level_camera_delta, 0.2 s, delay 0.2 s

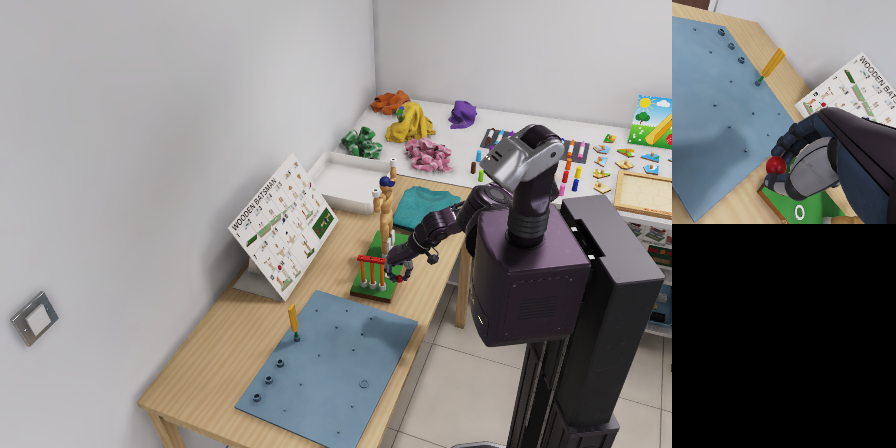R 86 1159 1160, 0 100 0, -99 0 13, 16, tips 13 24 105, 20 53 105, 6 52 106, -9 35 50, -18 34 45. Base. Camera 1335, -5 63 77, 100 8 0

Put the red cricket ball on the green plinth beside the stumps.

R511496598500497500486t501507498i499496499m500496498r500500500l500500500 B500500500
